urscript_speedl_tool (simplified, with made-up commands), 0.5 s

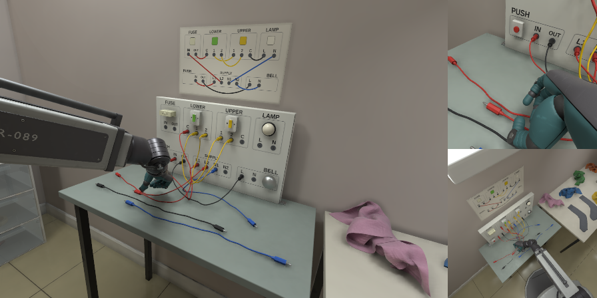R -242 372 668, -46 88 9, 33 8 94, 7, tips 18 29 104, 18 66 105, 6 36 87, -9 31 78, -18 32 70. Base. Camera 1191, 2 29 96, 100 -8 0

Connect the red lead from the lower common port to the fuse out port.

speedl(in_tool([0.046, 0.012, 0.086, 0.05, -0.13, -0.11]), a=5)
rq_move(237)
set_thumb([0.000, 0.000, 0.000])
set_index([0.000, 0.000, 0.000])
set_middle([0.000, 0.000, 0.000])
set_ring([0.000, 0.000, 0.000])
set_little([0.000, 0.000, 0.000])
set_base([0.000, 0.000, 0.000])
